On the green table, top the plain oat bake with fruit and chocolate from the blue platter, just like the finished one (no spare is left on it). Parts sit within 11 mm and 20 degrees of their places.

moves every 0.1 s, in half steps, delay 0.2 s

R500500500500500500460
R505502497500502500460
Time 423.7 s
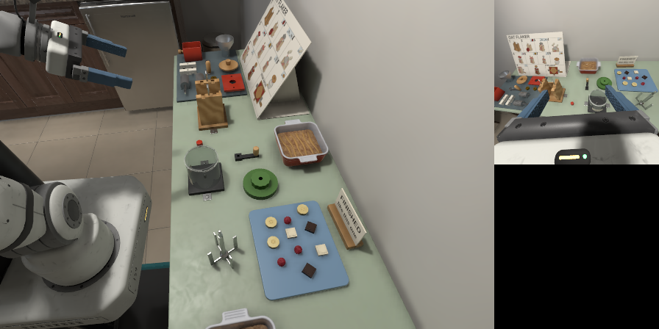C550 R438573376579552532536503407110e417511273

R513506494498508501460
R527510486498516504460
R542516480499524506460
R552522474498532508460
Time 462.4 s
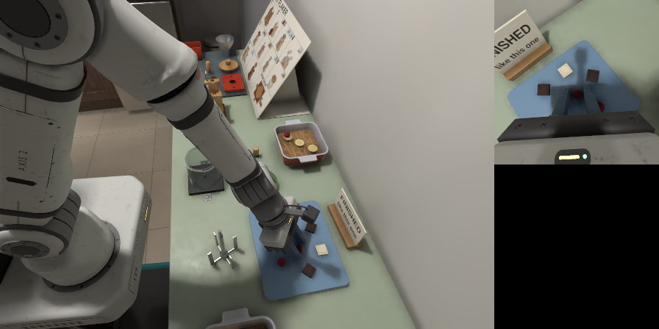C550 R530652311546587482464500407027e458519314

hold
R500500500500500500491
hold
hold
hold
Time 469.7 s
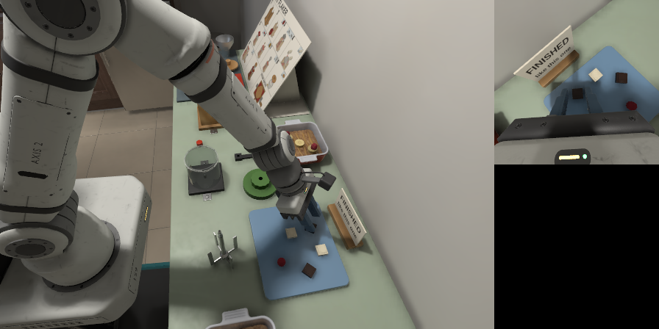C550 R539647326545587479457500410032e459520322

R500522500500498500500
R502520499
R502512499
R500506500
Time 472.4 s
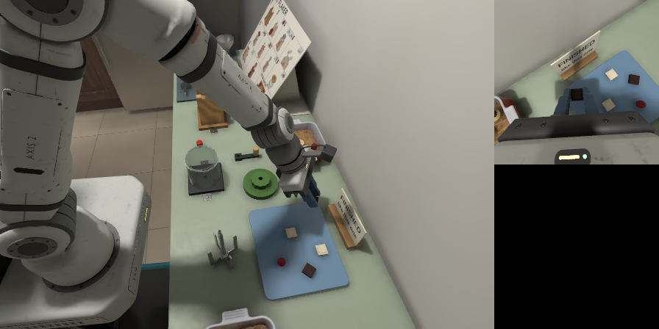C550 R541639343549586486473500404023e454519327

R511496611499474498500
R509496612502474499500
R508496611502476499500
R510494610502476499500
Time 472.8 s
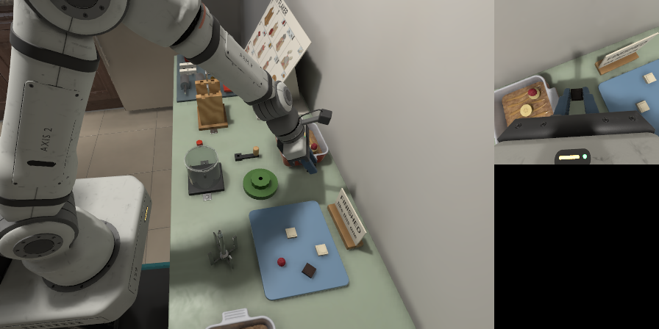C550 R543638364551586494490499400023e455521334

R509496608502476499500
R509500601502480499500
R506504590502482499500
R504508563500488500500
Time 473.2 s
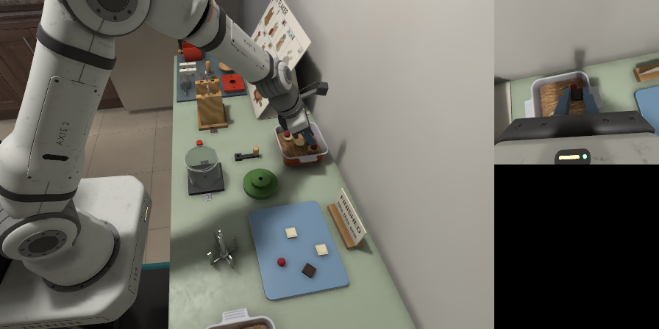C550 R545637388552585504508500400023e457526343

R503510532500494500500
R502506513
R501504504502498499500
hold
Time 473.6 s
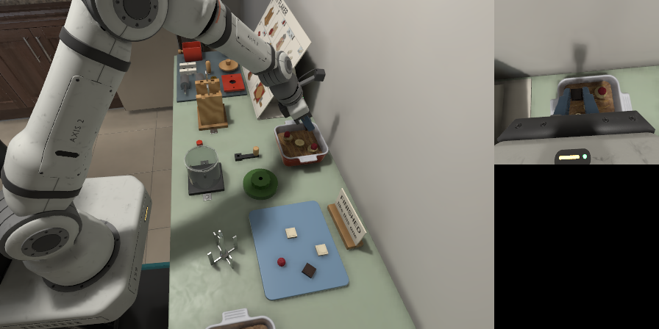C550 R546639403551585509518499402023e459531350

hold
hold
R500500500
hold
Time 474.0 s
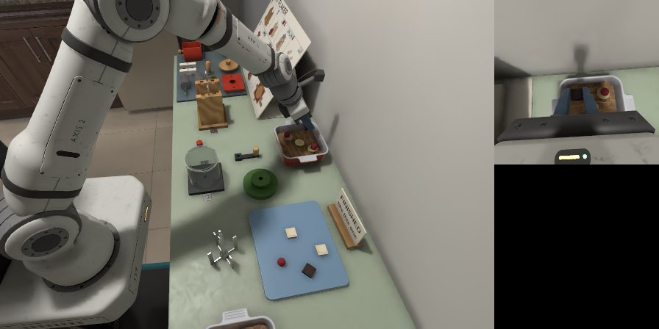C550 R546639403552585510518500402023e459531350

hold
R500508500
R501518502
R501530502
R501536502
R498530501
R500518500
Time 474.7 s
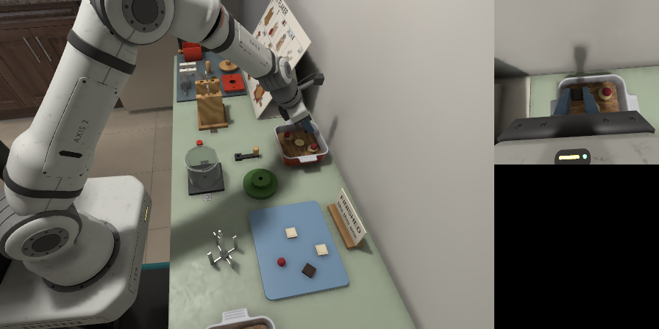C550 R546643403552585509518500402023e461533351

R500510500
hold
R500502500
hold
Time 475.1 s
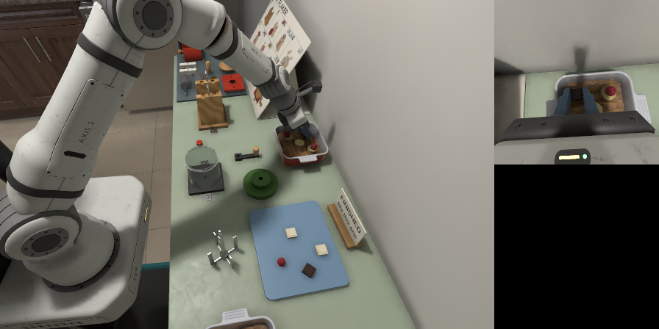C550 R546648403552585510518500402023e463535353

hold
hold
R500498500500502500506
hold
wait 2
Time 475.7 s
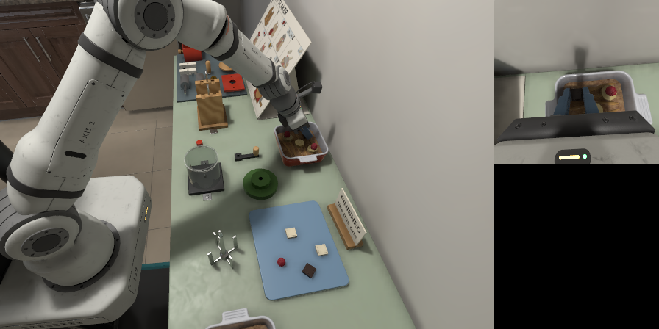C550 R546648403552585509517500402023e462535353

hold
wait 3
R499488498
R499476498
R498458489
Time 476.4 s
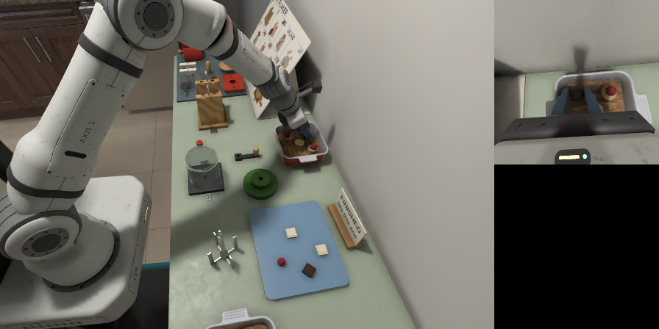C550 R546648403552585509517500402029e462535352

R496446473500504500503
R494456441500510500500
R489476413498516501500
R488494399498518501500
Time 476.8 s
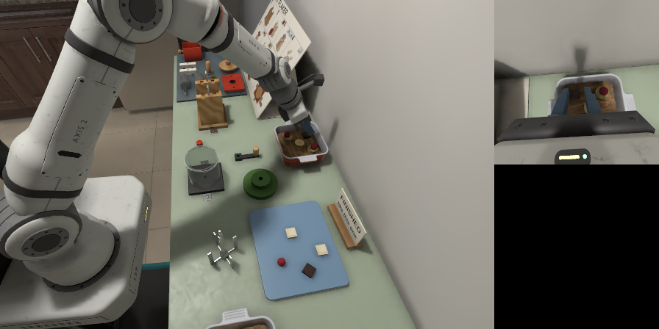C550 R546640401552585508516500401029e459531349

R489504396500520500500
R489508396501520502500
R489508396499520503500
R489508396498522501500
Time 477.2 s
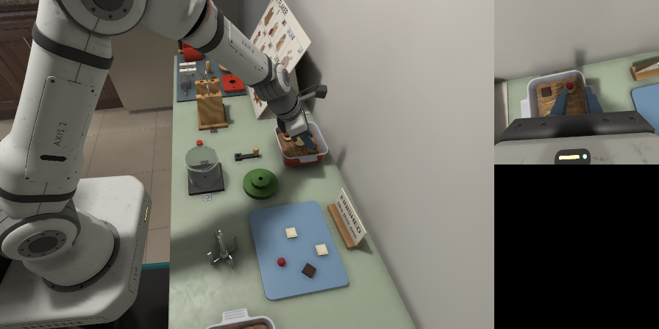C550 R543638377552585501501500400032e455523337

R489508396500522500500
R489510396500522500500
R489508396498524501500
R489508396498524501500
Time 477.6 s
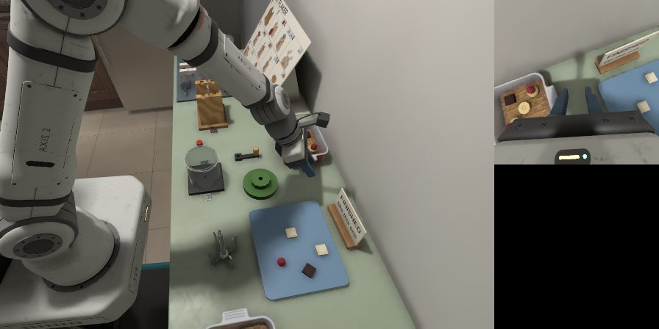C550 R541639357551586494488500401032e454520331

R489508396498526501500
R488508394501526502500
R488508394501526502500
R488510394498526501500
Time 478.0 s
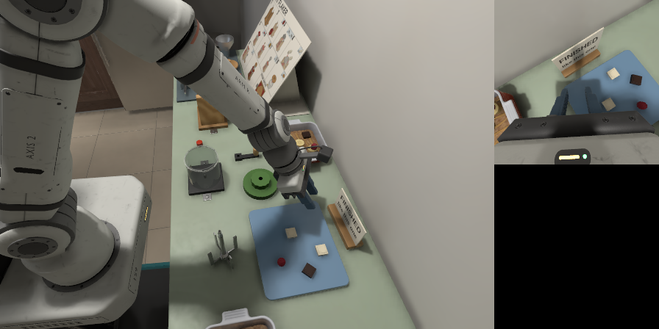C550 R539641335549586485470500405032e454518323

R488510399498526501500
R490512408500524500500
R490516419500522500500
R493516447498514501500
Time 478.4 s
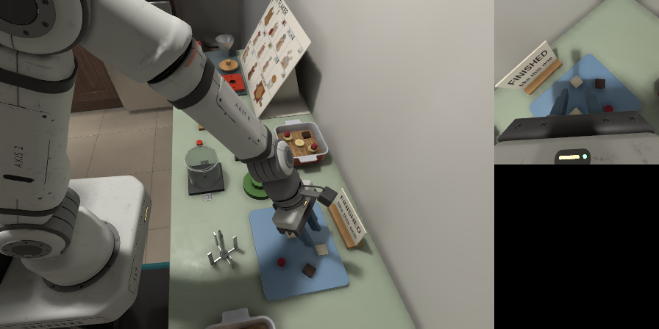C550 R536643312544587476452500412032e455517315

R496512473498508501500
R499508488
R499504496
R499500498
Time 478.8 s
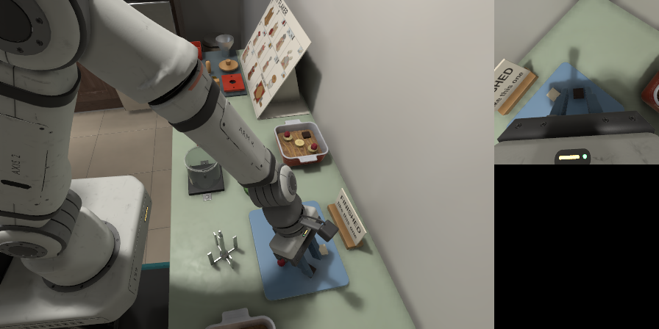C550 R534646300540587471442500418032e457518311

hold
R500500500
hold
hold
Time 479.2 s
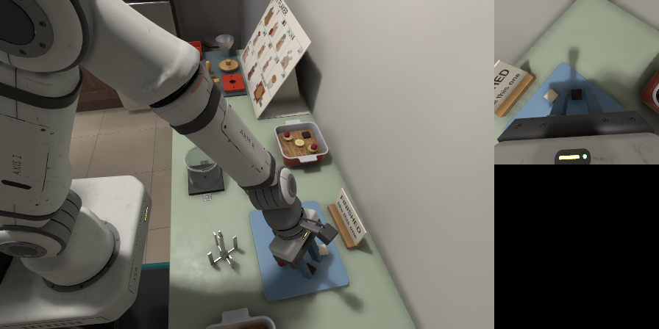C550 R534647299540587471442500419032e458518311

hold
R500504500
R500510500
R501518502
R498522501
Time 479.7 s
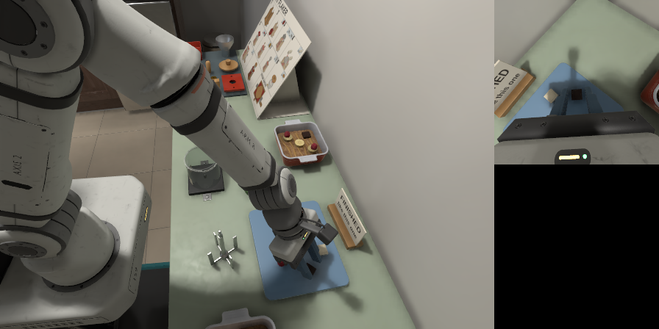C550 R534647299540587471442500419032e458519311

R498518501
R500512500
R500506500
R500504500
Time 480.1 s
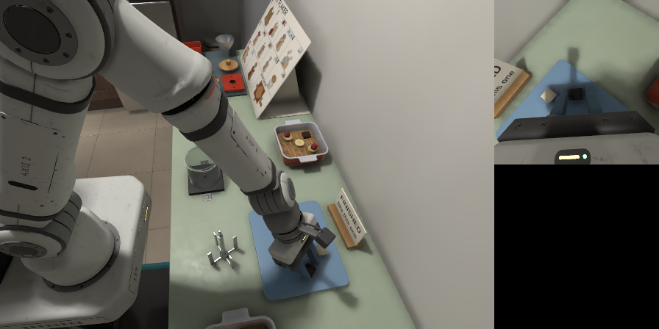C550 R534652299540587471442500419032e462521311

hold
hold
R500500500500500500497
hold
